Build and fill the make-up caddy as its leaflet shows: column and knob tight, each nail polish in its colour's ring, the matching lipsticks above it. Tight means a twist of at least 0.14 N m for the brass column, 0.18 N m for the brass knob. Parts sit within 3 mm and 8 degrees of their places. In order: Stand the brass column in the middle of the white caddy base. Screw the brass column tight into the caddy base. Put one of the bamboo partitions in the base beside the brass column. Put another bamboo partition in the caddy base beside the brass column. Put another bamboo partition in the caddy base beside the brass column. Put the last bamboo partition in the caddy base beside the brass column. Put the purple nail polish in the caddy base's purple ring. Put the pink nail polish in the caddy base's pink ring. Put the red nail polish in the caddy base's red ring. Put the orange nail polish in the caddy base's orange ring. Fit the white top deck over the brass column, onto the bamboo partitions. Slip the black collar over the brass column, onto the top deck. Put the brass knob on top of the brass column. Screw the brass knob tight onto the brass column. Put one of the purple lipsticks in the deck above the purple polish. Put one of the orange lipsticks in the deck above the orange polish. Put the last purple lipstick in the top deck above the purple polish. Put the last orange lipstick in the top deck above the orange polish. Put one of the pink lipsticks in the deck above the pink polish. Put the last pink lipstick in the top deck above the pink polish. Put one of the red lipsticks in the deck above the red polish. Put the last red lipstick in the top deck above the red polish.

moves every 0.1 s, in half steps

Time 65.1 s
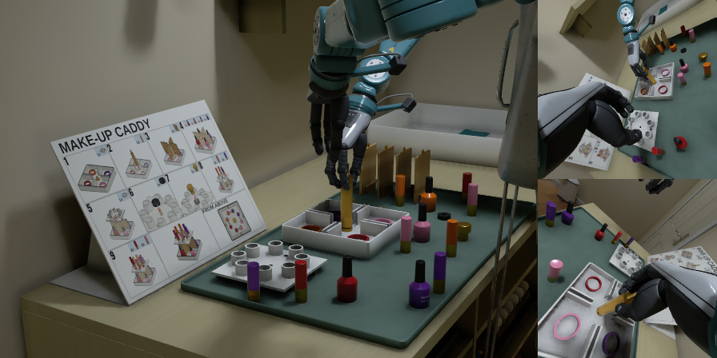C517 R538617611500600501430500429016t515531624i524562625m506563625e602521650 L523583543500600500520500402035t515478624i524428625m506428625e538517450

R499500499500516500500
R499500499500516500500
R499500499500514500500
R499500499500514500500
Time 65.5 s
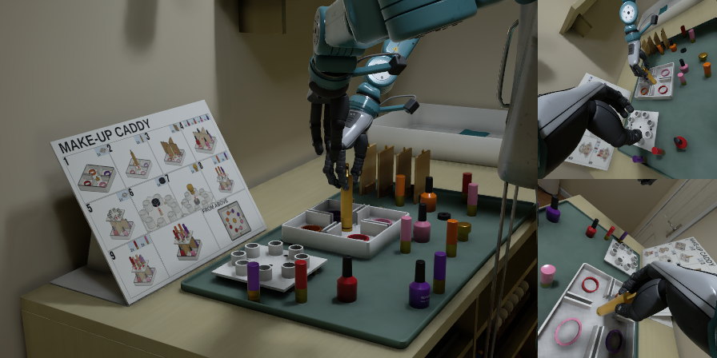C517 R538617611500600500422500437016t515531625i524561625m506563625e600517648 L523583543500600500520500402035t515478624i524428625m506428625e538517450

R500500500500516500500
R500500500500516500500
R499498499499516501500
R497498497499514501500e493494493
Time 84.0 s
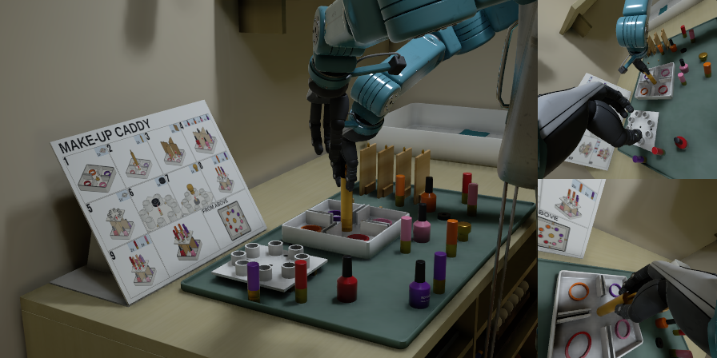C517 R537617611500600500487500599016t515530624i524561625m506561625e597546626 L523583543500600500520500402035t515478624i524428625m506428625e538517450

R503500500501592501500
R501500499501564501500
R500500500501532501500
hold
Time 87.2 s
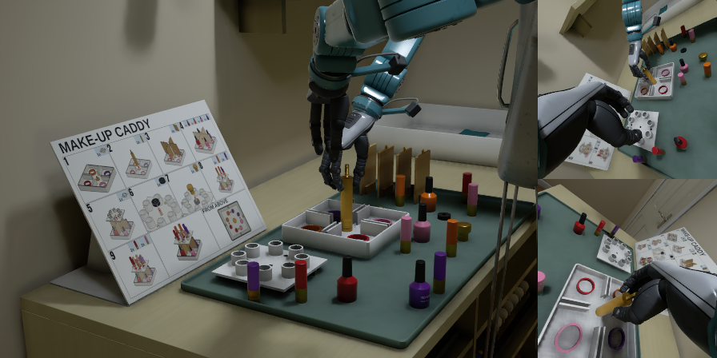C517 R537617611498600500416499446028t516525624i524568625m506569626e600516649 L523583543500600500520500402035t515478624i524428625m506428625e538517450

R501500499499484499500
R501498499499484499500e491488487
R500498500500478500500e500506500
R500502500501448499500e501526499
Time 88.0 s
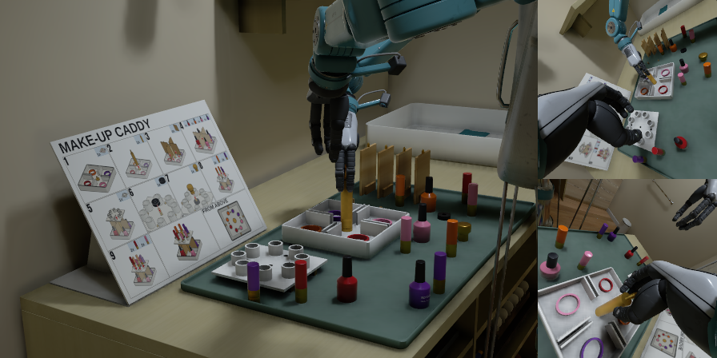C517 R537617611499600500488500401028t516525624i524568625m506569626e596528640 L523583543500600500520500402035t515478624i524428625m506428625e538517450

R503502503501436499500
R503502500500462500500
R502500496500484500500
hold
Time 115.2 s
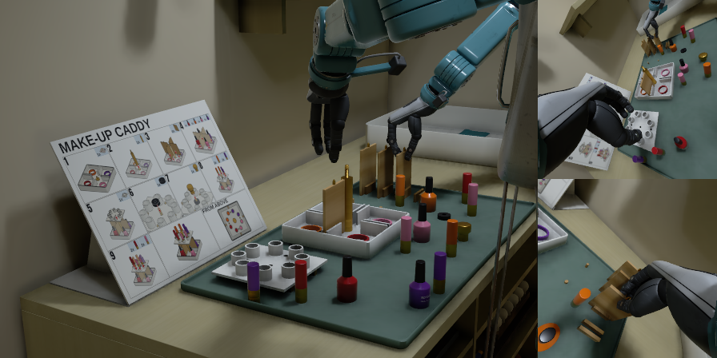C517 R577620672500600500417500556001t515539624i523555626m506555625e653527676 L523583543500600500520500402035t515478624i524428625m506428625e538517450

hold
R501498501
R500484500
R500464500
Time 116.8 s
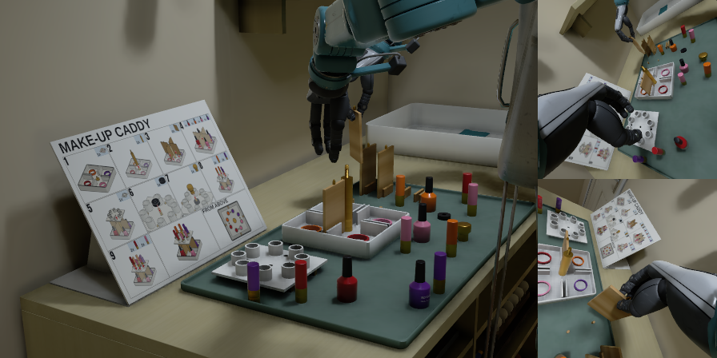C517 R544593651502600499402502480001t515538624i524554625m506555625e629510671 L523583543500600500520500402035t515478624i524428625m506428625e538517450

R432534415499434501500
R441536404499432501500
R444536399499434501500
R450540402499436501500
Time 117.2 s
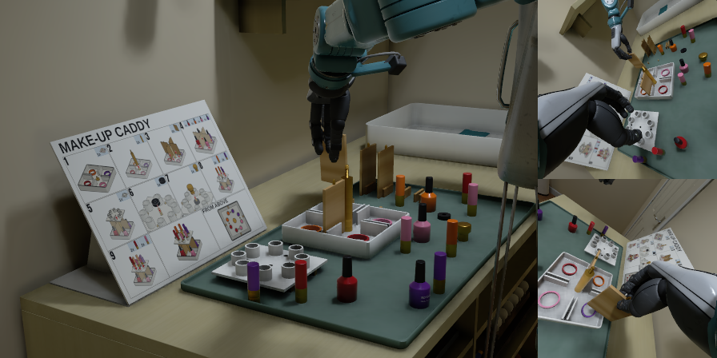C517 R531600631503600499423501436001t515538624i524554625m506555625e613528659 L523583543500600500520500402035t515478624i524428625m506428625e538517450

R461538419497448503500
R475534450499468501500
R488524478501484501500
R497512494
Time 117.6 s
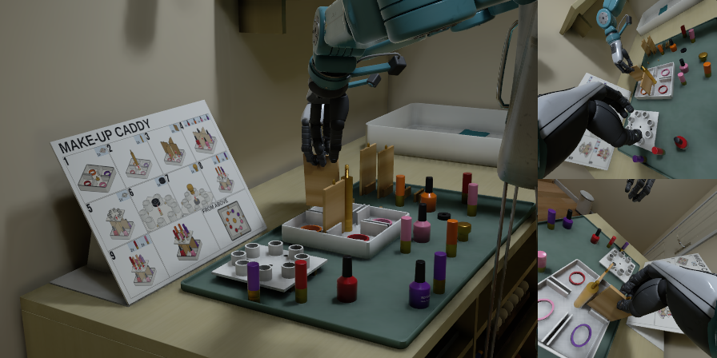C517 R525607619503600498443500418001t515538624i524554625m506555625e602536644 L523583543500600500520500402035t515478624i524428625m506428625e538517450

hold
hold
hold
hold
hold
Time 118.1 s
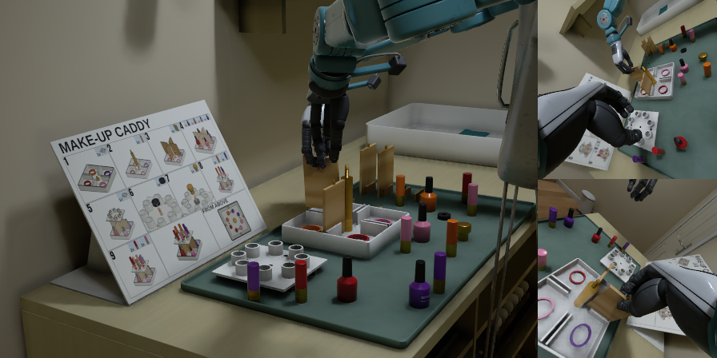C517 R525608619502600498444500417001t515538624i524554625m506555625e602536644 L523583543500600500520500402035t515478624i524428625m506428625e538517450

R503504500494500500500
R506508500490502501500
R504512499
R501514499497500500500
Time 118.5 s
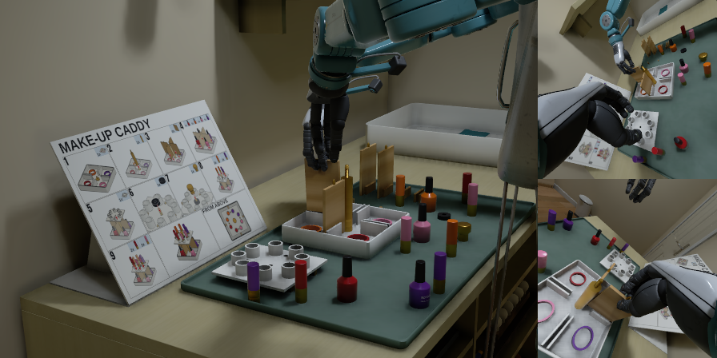C517 R526610619502600494443496418001t515538624i524554625m506555625e603538644 L523583543500600500520500402035t515478624i524428625m506428625e538517450

R501516499
R500514500
hold
hold
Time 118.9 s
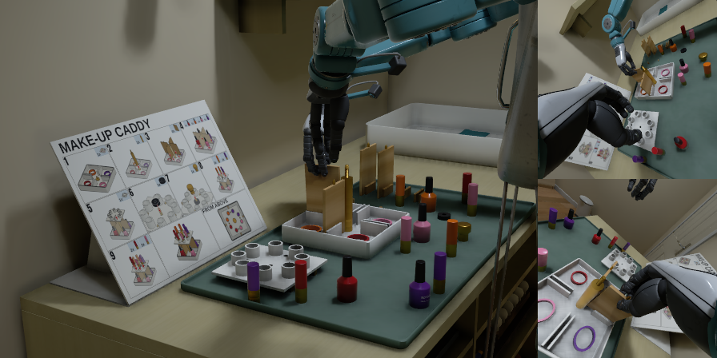C517 R526612618502600493443496418001t515538624i524554625m506555625e602540642 L523583543500600500520500402035t515478624i524428625m506428625e538517450

R500500500
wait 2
R501512499501500504500t501507498i499497499m500497499
R501522499504500507500t501500500i500499500m500499500
R501522499t500499500i500501500m500501500
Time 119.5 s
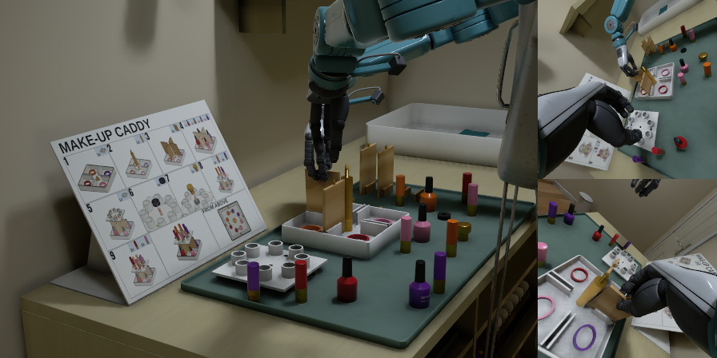C517 R526615618499600495443496418003t515537625i525555626m506556626e603541642 L523583543500600500520500402035t515478624i524428625m506428625e538517450

R500516500t500498500i500502500m500502500
Rt500498500i500502500m500503500
Rt500498500i500503500m500503500
Rt500492500i500508500m500508500
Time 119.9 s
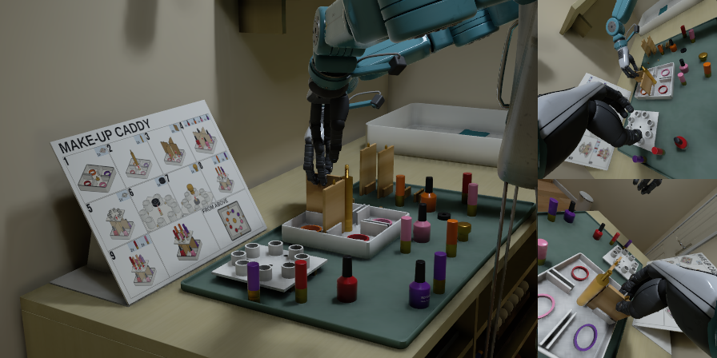C517 R526616618499600495443495418009t515535625i525558626m506559626e603543641 L523583543500600500520500402035t515478624i524428625m506428625e538517450

R501498501i500508500
R500486500i499507500m500506500e501486513
R501470501e505474526
R504438507500504500500e517458547
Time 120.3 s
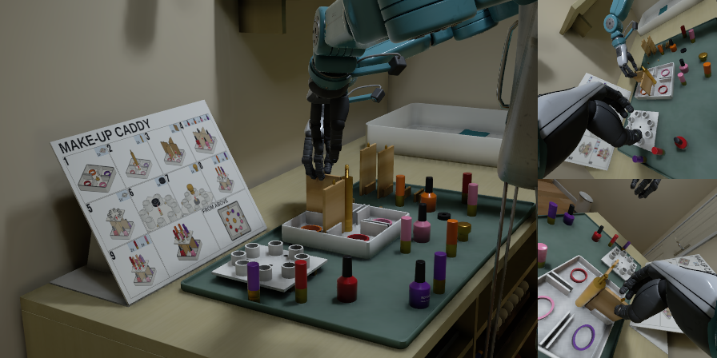C517 R526613618499600495443495418022t515528625i524566625m506566626e603540644 L523583543500600500520500402035t515478624i524428625m506428625e538517450

R513418520501514499500
R536432554501540499500
R561464583500564497500
R569492592500568497500e585438577
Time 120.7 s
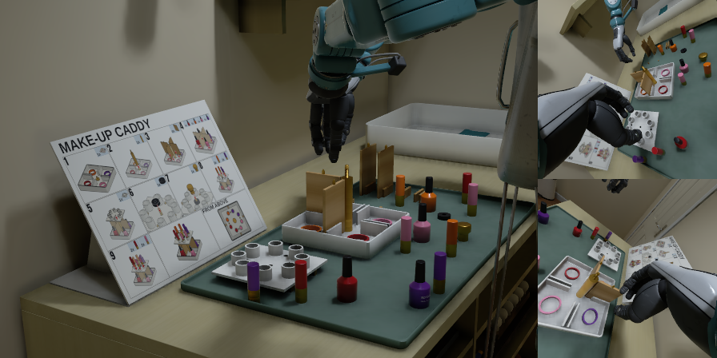C517 R533600630499600498423498437023t515528625i524566626m506566626e616527662 L522583543500600500520500402035t515478624i524428625m506428625e538517450

R563506583500564497500
R559512579499562496500e555456536
R557512576497562497500e564486531
R558512577500560497500e574512527
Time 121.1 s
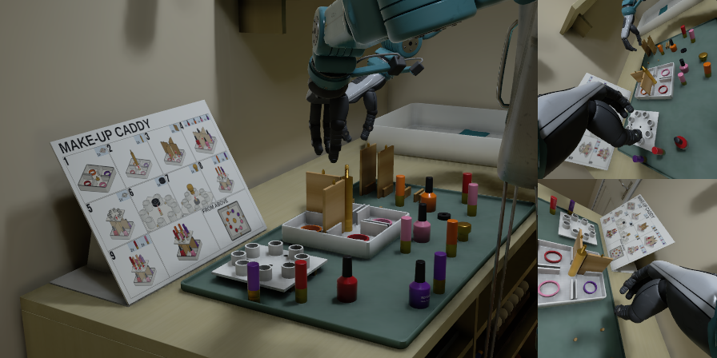C517 R548602649500600498401499484023t515528625i524566626m506566626e630518671 L522583543500600500520500402035t515478624i524428625m506428625e538517450

R563516586501566499500e581528523
R567516599501576499500
R570520602501578499500
R567524596504572499500
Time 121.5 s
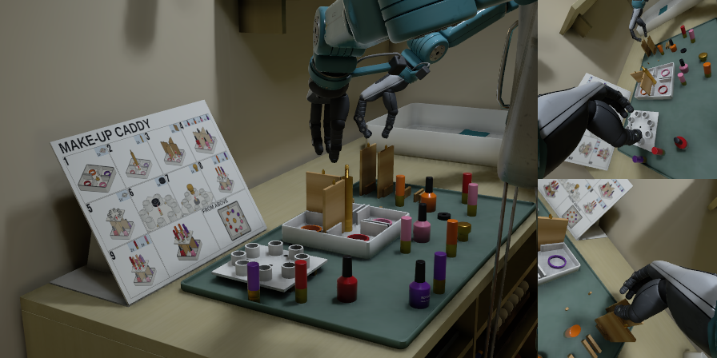C517 R563606670500600499407500537023t515528625i524566626m506566626e648525675 L523583543500600500520500402035t515478624i524428625m506428625e538517450

R550526571503554500500
R527524541503530500500
R509518516501512499500
hold
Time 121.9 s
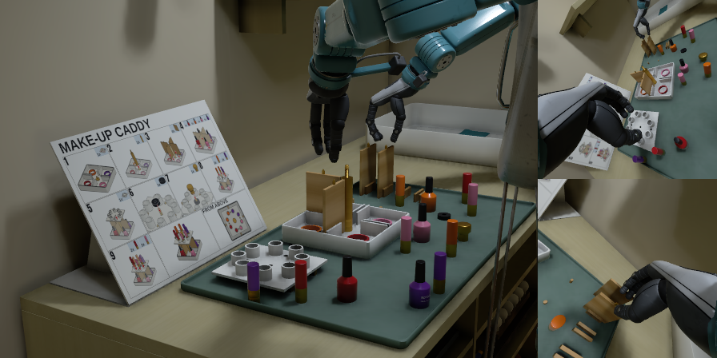C517 R568610678500600500417500555023t515528625i524566626m506566626e653529675 L523583543500600500520500402035t515478624i524428625m506428625e538517450

hold
hold
hold
R501516499t500505500i500496500m500495500
R501530499t500506500i500495500m500494500
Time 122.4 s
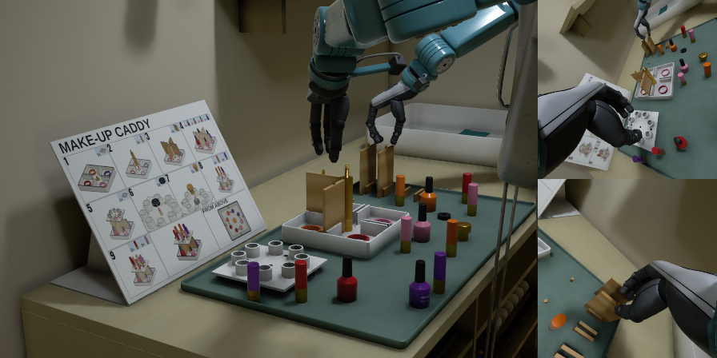C517 R568613678500600500417500555019t515530625i524564626m506564626e652529675 L523583543500600500520500402035t515478624i524428625m506428625e538517450

R501538499t500506500i500495500m500494500e489514494
R500538500t500505500i500494500m500494500e486514494
R500530500t500505500i500494500m500494500
R500516500t500505500i500494500m500494500
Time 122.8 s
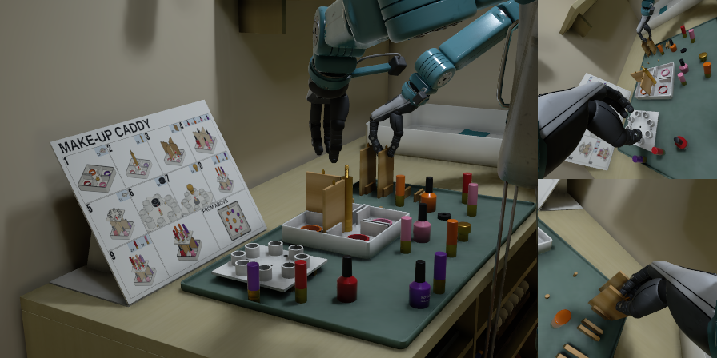C517 R568620678500600500417500555005t515536625i524557626m506556626e650533674 L523583543500600500520500402035t515478624i524428625m506428625e538517450

R500506500t500505500i500494500m500494500
Rt500500499i500494499m500499499
Rt500506498i500498499m500497498
Rt501512496i499497498m500495497
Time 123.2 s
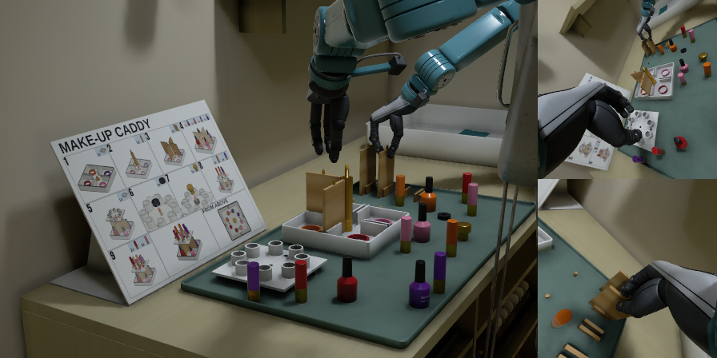C517 R568620678500600500417500555003t515536625i524554626m506554626e650533674 L523583543500600500520500402035t515478624i524428625m506428625e538517450

Rt501516495i498496498m500494497
Ri498495498
Ri499494498m499493497
hold
R500498500
R500486500
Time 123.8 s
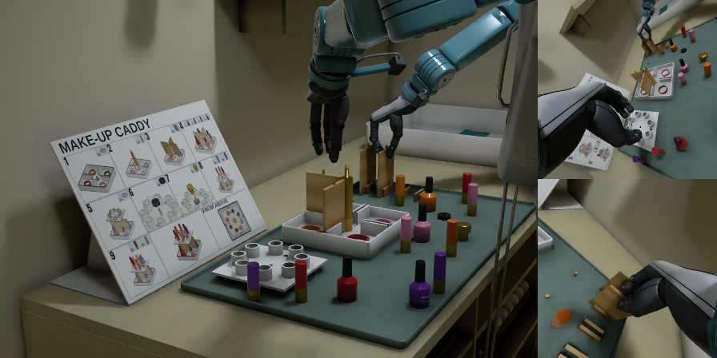C517 R568620678500600500417500555001t515538624i524555626m506554626e650533674 L523583543500600500520500402035t515478624i524428625m506428625e538517450

R500468500
R500440497500498500500
R500420489500494500500
R503424456500476500500
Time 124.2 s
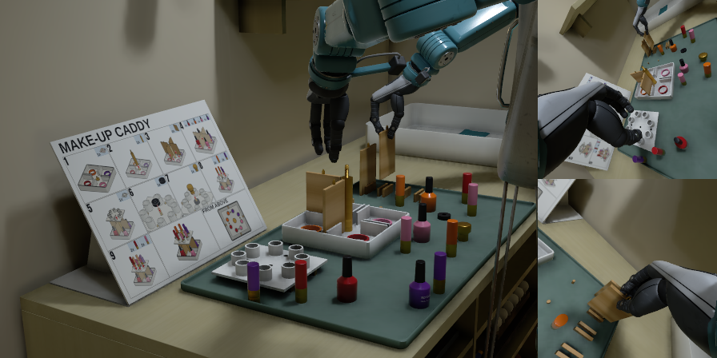C517 R568606676500600500414499552001t515538624i524555626m506554626e654527676 L523583543500600500520500402035t515478624i524428625m506428625e538517450

R506440421500456500500e521464508
R507464398500446500500e510476505
R504484390501440501500e500486503
R500494388501436501500e484492501
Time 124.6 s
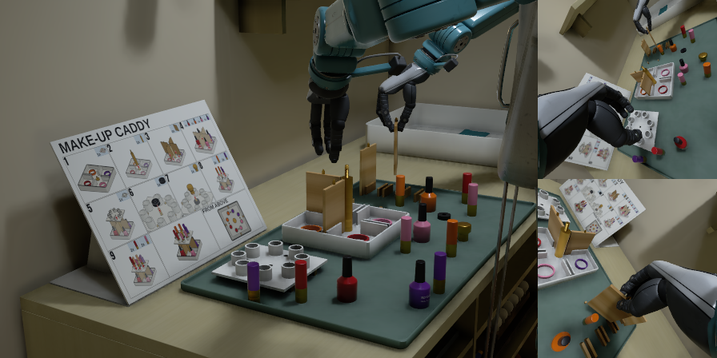C517 R569600657499600501402499519001t515538624i524555626m506554626e656522677 L523583543500600500520500402035t515478624i524428625m506428625e538517450

R493496387500434500500e467490500
R482498386500434500500e442488496
R472498390500434500500e421482491
R460496395501436499500e403474484
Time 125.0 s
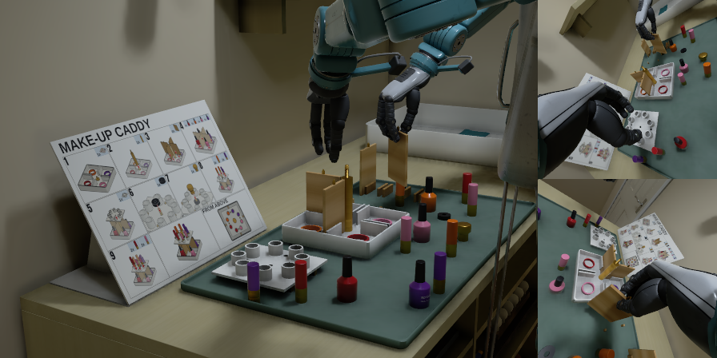C517 R565599630498600501407498464001t515538624i524555626m506554626e645519676 L523583543500600500520500402035t515478624i524428625m506428625e538517450

R451496398503436500500e386462472
R447500402501438501500e373452454
R445506409503442500500e383470445
R451522423503450500500e409510446
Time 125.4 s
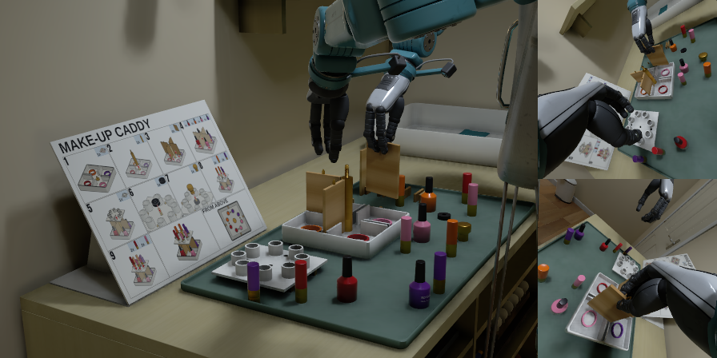C517 R554600609497600503432500427001t515538624i524555626m506554626e620512666 L522583543500600500520500402035t515478624i524428625m506428625e538517450

R460540436500458500500
R477542461500474500500
R494532484
R500518497
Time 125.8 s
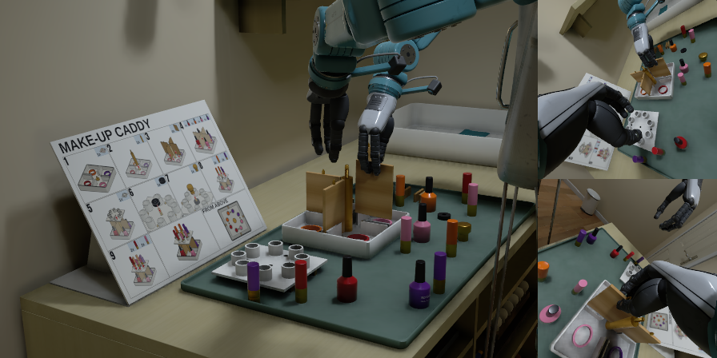C517 R550607602497600503444500417001t515538624i524555626m506554626e611521659 L523583543500600500520500402035t515478624i524428625m506428625e538517450

R500506500t502514495i498493497
hold
hold
hold
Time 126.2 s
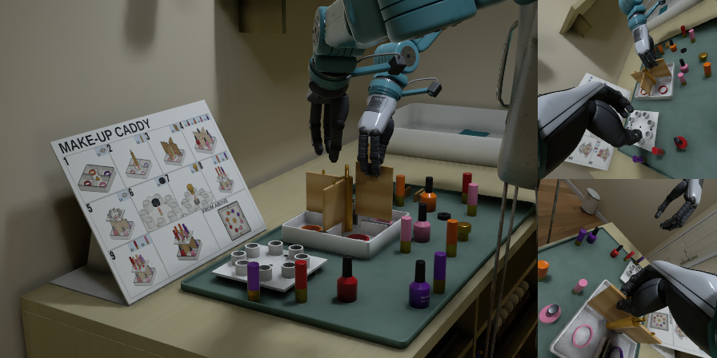C517 R550608602497600503444500417001t516538624i524555625m506554626e611521659 L523583543500600500520500402035t515478624i524428625m506428625e538517450

R497504503497496503500
R494508505495496507500
R497512506497498506500
R499514501
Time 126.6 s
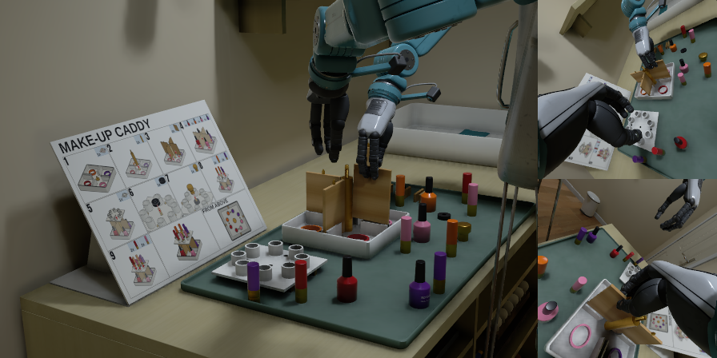C517 R549610603494600500445497416001t516538624i524555625m506554626e613525660 L523583543500600500520500402035t515478624i524428625m506428625e538517450

R499514499
R499514499
R500508500
hold
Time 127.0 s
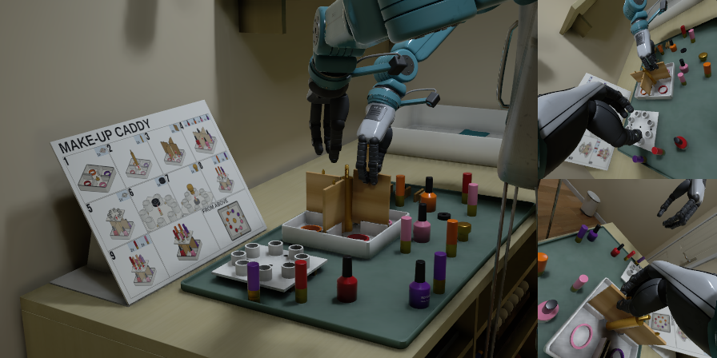C517 R549612603493600500445497416001t516538624i524555625m506554626e613527659 L523583543500600500520500402035t515478624i524428625m506428625e538517450

hold
R499512501497500497500t501507498i499497499m500496498
R497522503495500494500t499500500i500499500m500499500
R499522501t500499500i500501500m500501500
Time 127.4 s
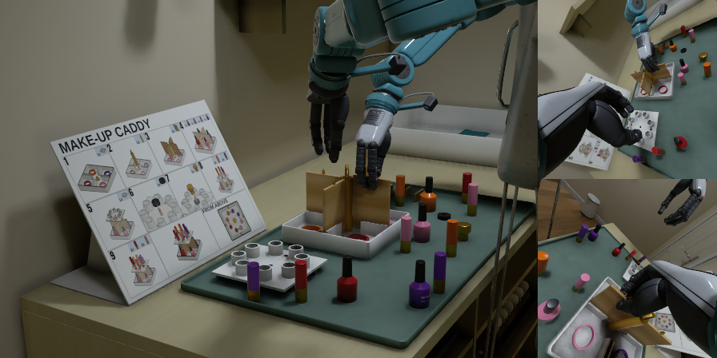C517 R549615603496600498445496416003t515537625i524555626m507555626e613531659 L523583543500600500520500402035t515478624i524428625m506428625e538517450

R500516500t500499500i500502500m500502500
Rt500498500i500503500m500503500
R500502500t500498500i500503500m500503500
Rt500492500i500508500m500509500
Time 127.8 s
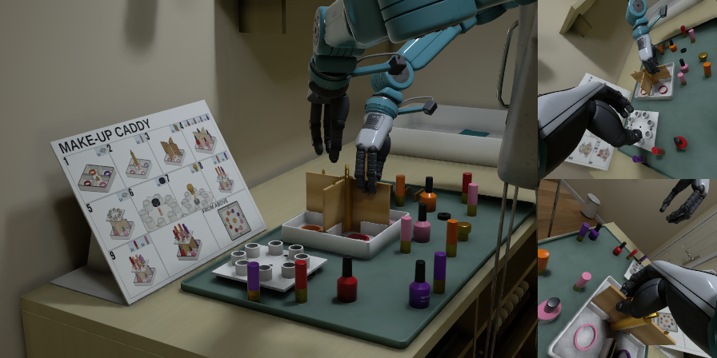C517 R549617603496600498445496416008t515535625i524558626m507558626e613533658 L523583543500600500520500402035t515478624i524428625m506428625e538517450

R500498500i500508500
R500484500m500506499
R500464503e498466510
R501432516499508499500
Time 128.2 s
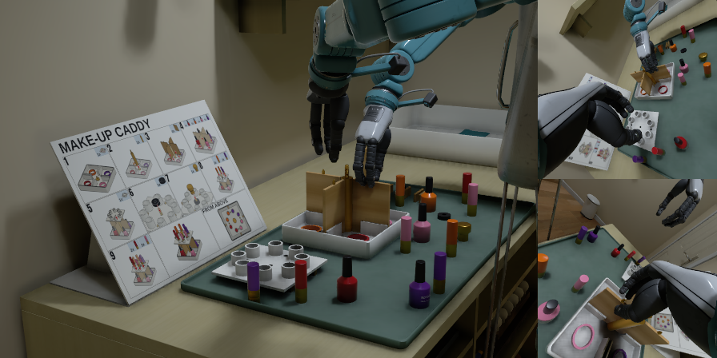C517 R549611604496600498445496417022t515528625i524566626m507565625e613529659 L523583543500600500520500402035t515478624i524428625m506428625e538517450

R506412536500520497500
R511436580500544497500
R517472618497566497500e563446545
R519498635497576497500e582498544
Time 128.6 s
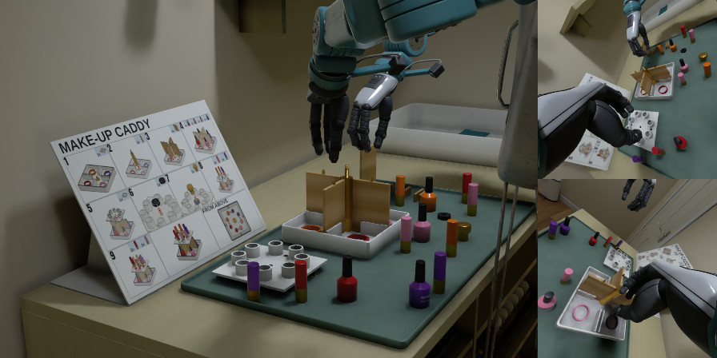C517 R551600623497600498418497443022t515528625i524566626m507566625e622514668 L523583543500600500520500402035t515478624i524428625m506428625e538517450

R519512638499580496500e591530539
R519518641500580497500
R517518642500580497500
R517518642500580497500
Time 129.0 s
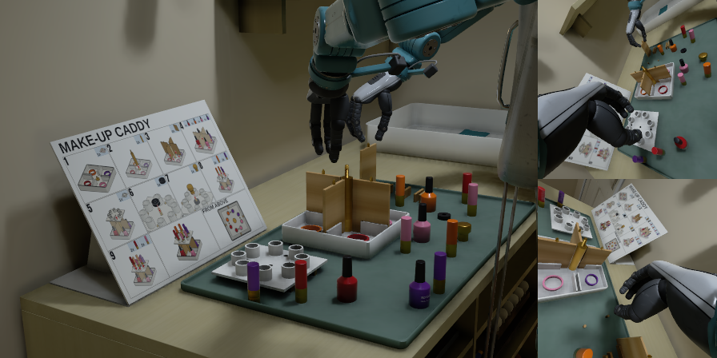C517 R555603653499600499400499498022t515528625i524566626m507566625e639521674 L523583543500600500520500402035t515478624i524428625m506428625e538517450

R519518641501580499500
R517522637501578499500e521522499
R515526625501570499500
R509526587501550499500
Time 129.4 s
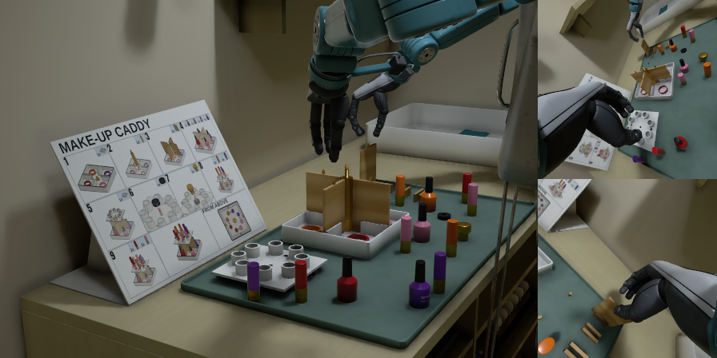C517 R558608681499600499413500549022t515528625i524566626m507566625e645526675 L523583543500600500520500402035t515478624i524428625m506428625e538517450

R505526544501528499500
R502518517
hold
hold
hold
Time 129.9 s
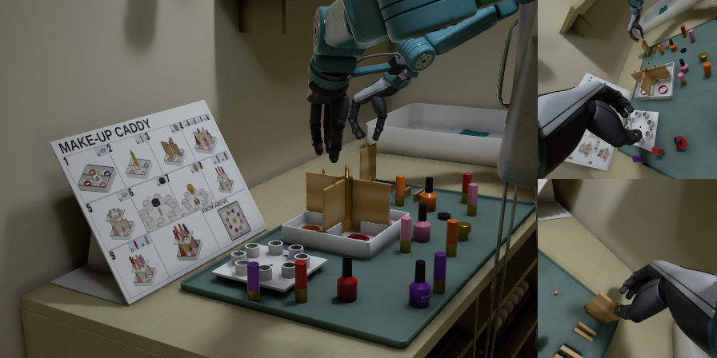C517 R558611685500600500417500556022t515528625i524566626m507566625e644529674 L523583543500600500520500402035t515478624i524428625m506428625e538517450

hold
R499516499t500507500i500494500m500495500
R501530499
R501538501i500494500m500495500
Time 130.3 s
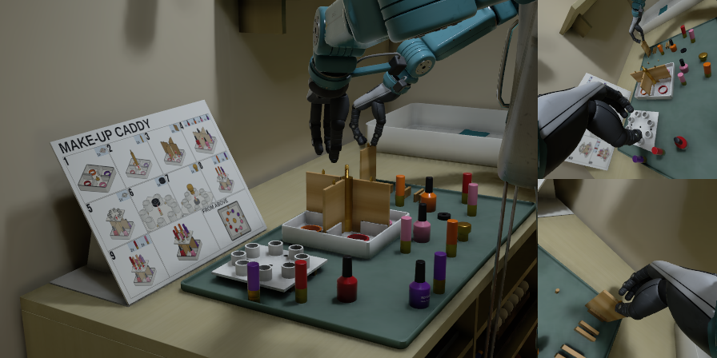C517 R559615684500600500417500556012t515534625i524561626m507561625e643531673 L523583543500600500520500402035t515478624i524428625m506428625e538517450

R500538500t500506500i500494500m500495500
R499528499t500505500i500494500m500495500
R500516500t500505500i500494500m500495500
R500506500t500506499i500493499m500495500
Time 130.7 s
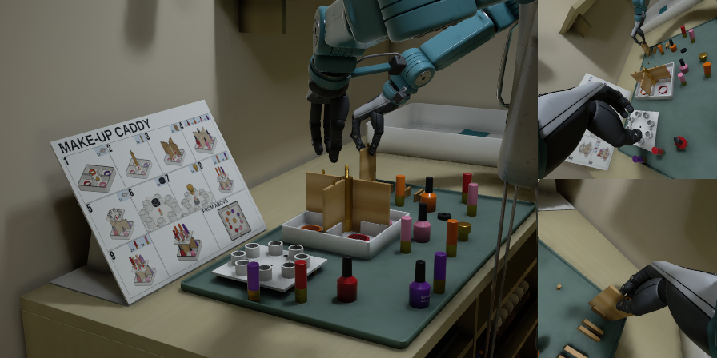C517 R558620684500600500417500556003t515538625i524556626m507556626e642534672 L523583543500600500520500402035t515478624i524428625m506428625e538517450

Rt500503499i499497499m500499500
Rt500508497i499496498m500498498
Rt501514495i498494497m499497497
R500502500t501517494i498492497m499495497
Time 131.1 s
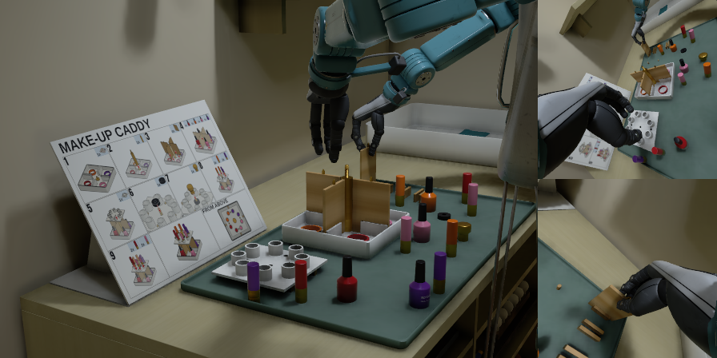C517 R559620684500600500417500556002t515539625i524555626m506556625e642534672 L523583543500600500520500402035t515478624i524428625m506428625e538517450

Rt501515495m499494498
hold
Rt502514495
R500500500 L503502500t500498500i500501500m500502500
R500488500 L517516495500504500500t500497500i500500501m500501500
R499472499 L534536487500508500500t501487498i499505500m500505499
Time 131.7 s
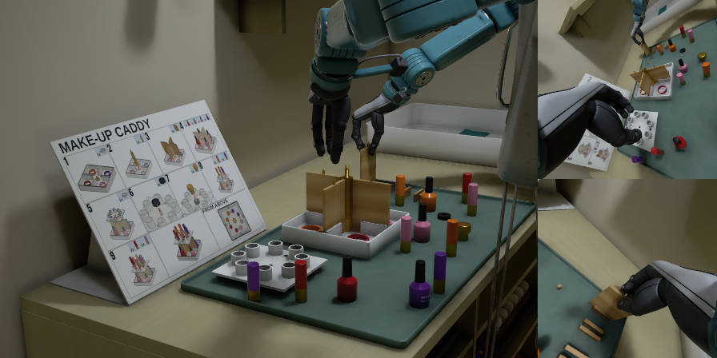C517 R559619684500600500417500556001t515539625i524555626m506556625e642534672 L524584542500600500519500402032t515477624i524429625m506429625e538517450

R497446491e507466513 L560562477500514500500t500499500i500503500m500502500
R495432477 L585582471500518500500t500491498i500505499m500505499
R488446443 L595592467500520500500t499505501i501500500m500499501
R481468412499500501500 L596596468500520500500
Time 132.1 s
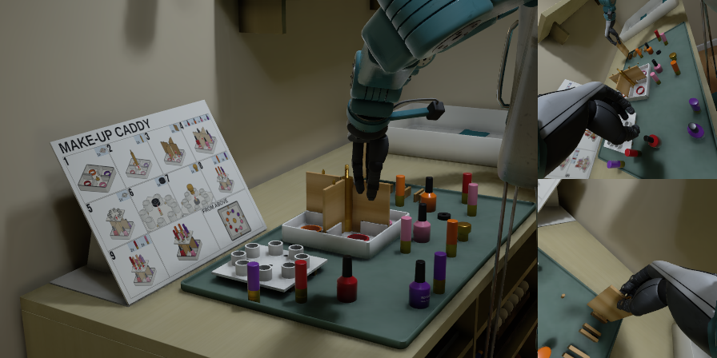C517 R558608680499600500417499556001t515539625i524555626m506556625e644528674 L538598538500600500508500400022t516470623i523433625m506433624e541521448

R476484394 L590596471500520500500
R476492392e459514486 L580588472500518500500
R476496392497500500500e453514481 L553568481500512500500
R474496393e450516478 L526544490500506500500
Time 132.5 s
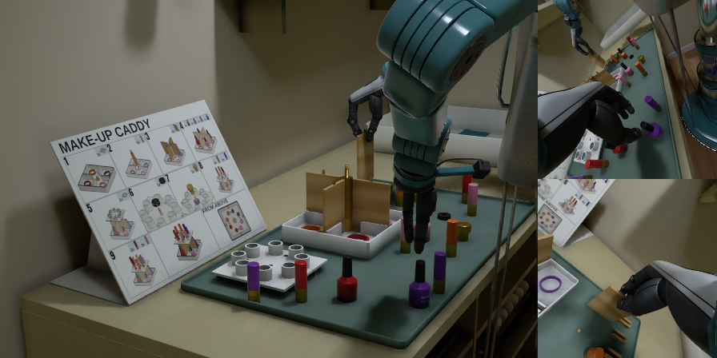C517 R553605658499600500417499556001t515539625i524555626m506556625e636531671 L556618532500600500495500400028t515475624i524432625m506431625e542530449

R476498392499500501500e444520472 L509520497
R477498393499500501500e443522468
R478502397e443524462
R479506407499500501500e446524460 L500500500
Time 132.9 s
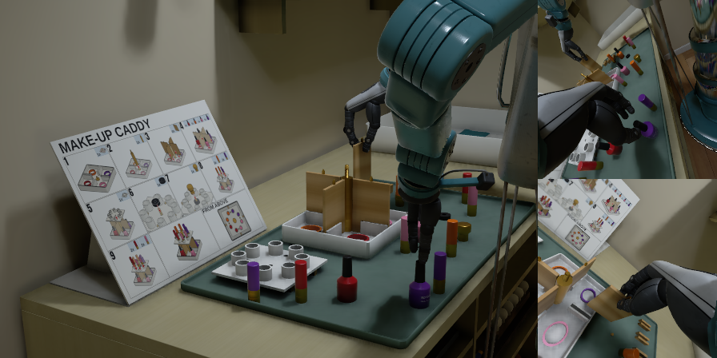C517 R548605632498600498417499556001t515539625i524555626m506556625e624536664 L558621531500600500493500400028t515475624i524432625m506431625e542531450

R485512437
R493518469
R499512490
R500504497
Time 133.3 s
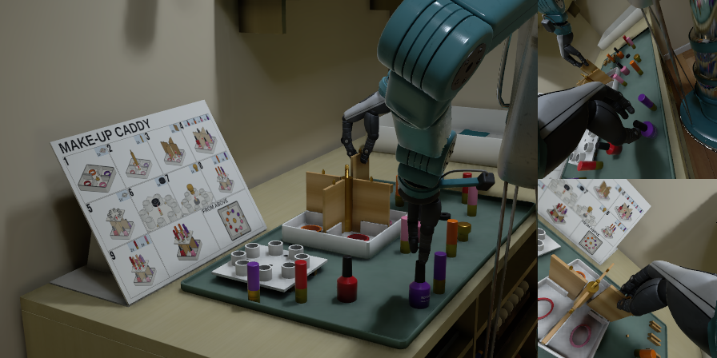C517 R546607623497600498417499556001t515539625i524555626m506556625e619539659 L558622531500600500493500400028t515475624i524432625m506431625e542531450

hold
hold
hold
hold
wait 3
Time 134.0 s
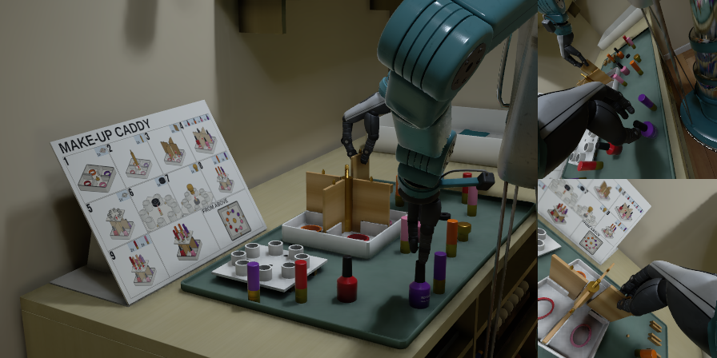C517 R546608623497600498417499556001t515539625i524555626m506556625e619539659 L558622531500600500493500400028t515475624i524432625m506431625e542531450

R499504496500504503500 L499516501t500495500i500504500m500505500
R497508491503508506500 L499532501
R496512493 L497534500i500504500m500505500
R497514497 L499524499t500496500i500504500m500505500
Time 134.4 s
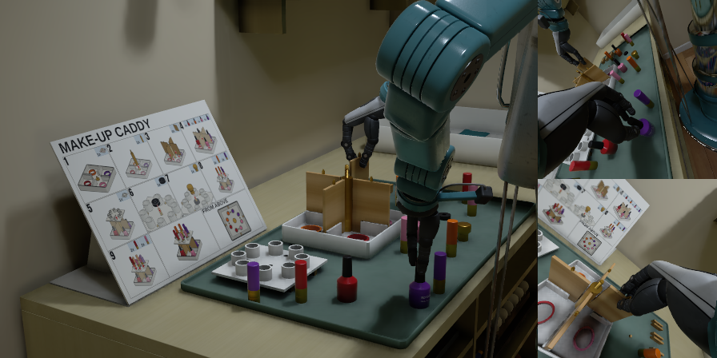C517 R545610622495600499419496559001t515539625i524555626m506556625e618541657 L558627531500600500493500400019t515470624i524436625m506436625e542535452

R500516500 L500512500t500497500i500504500m500505500
R503514500 Lt500497500i500504500m500505500
R500508500 Lt500496500i500505500m500505500
Li500505500m500505500
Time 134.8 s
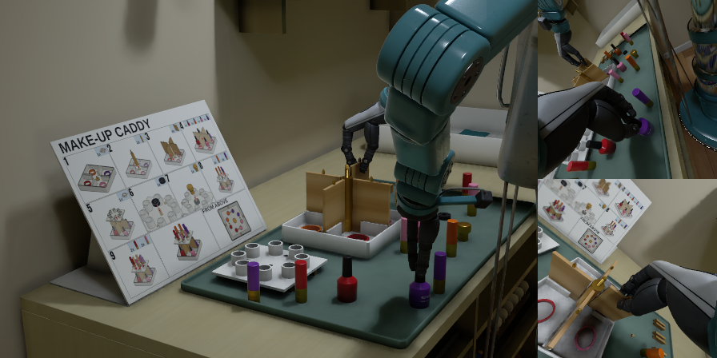C517 R545612622495600499419496559001t515539625i524555626m506556625e618543657 L558628531500600500493500400010t515467624i524441625m506442626e542536452

Lt500498500i500505500m500505500
R500500500m500493496 Lt500499500i499501500m500501500
Lt501494498i499501499m500502498
Lt501492498i499502499m500502498
